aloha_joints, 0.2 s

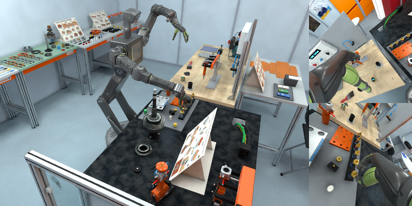R joints 85 33 -98 34 133 -72 -81, 623 -292 956, -1 0 -100, 31 95 0, 20, tips 15 29 124, 24 64 125, 6 64 125, -10 40 66, -22 40 59. L joints -8 136 41 115 113 -66 52, 409 214 1281, 0 0 -100, -100 0 0, 96, tips 15 12 123, 21 -106 124, 4 -106 125, -13 -107 122, -28 -104 102. Torso joints 468. Base. Camera 938 -1598 1834, -32 78 -54, 92 40 3
[-0.146, 2.366, 0.717, 2.006, 1.981, -1.154, 0.909, 1.00, 0.015, 0.012, 0.123, 0.021, -0.106, 0.124, 0.004, -0.106, 0.125, -0.013, -0.107, 0.122, -0.028, -0.104, 0.102, 1.482, 0.582, -1.703, 0.590, 2.324, -1.256, -1.412, 0.21, 0.015, 0.029, 0.124, 0.024, 0.064, 0.125, 0.006, 0.064, 0.125, -0.010, 0.040, 0.066, -0.022, 0.040, 0.059, 0.468, 0.000, 0.000, 0.000]

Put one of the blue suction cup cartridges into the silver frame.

[-0.145, 2.366, 0.717, 2.006, 1.981, -1.154, 0.909, 1.00, 0.015, 0.012, 0.123, 0.021, -0.106, 0.124, 0.004, -0.106, 0.125, -0.013, -0.107, 0.122, -0.028, -0.104, 0.102, 1.452, 0.558, -1.694, 0.548, 2.317, -1.252, -1.436, 0.17, 0.015, 0.034, 0.123, 0.024, 0.063, 0.125, 0.006, 0.062, 0.124, -0.010, 0.040, 0.065, -0.021, 0.040, 0.059, 0.468, 0.000, 0.000, 0.000]
